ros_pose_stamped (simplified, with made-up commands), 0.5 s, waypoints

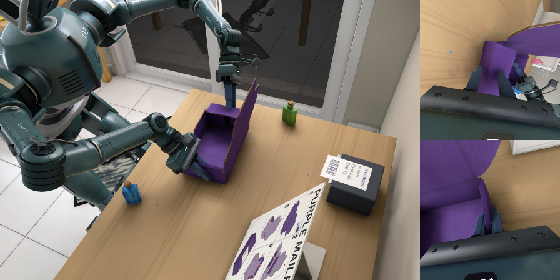R 550 -105 27, 67 1 -74, 2 -100 0, 9. L 533 138 71, 23 -67 -70, 2 -72 70, 35. Base. Camera 854 -636 852, -31 59 -74, 92 38 -9
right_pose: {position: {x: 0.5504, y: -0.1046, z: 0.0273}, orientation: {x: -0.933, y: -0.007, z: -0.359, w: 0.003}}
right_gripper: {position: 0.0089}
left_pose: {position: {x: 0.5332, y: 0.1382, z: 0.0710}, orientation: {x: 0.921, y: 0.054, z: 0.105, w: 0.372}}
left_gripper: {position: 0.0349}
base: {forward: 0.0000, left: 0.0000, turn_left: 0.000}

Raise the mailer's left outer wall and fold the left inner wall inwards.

right_pose: {position: {x: 0.5505, y: -0.1056, z: 0.0149}, orientation: {x: -0.928, y: -0.005, z: -0.371, w: 0.002}}
right_gripper: {position: 0.0079}
left_pose: {position: {x: 0.5434, y: 0.1091, z: 0.0758}, orientation: {x: 0.914, y: 0.098, z: 0.284, w: 0.272}}
left_gripper: {position: 0.0348}
base: {forward: 0.0003, left: 0.0000, turn_left: 0.000}
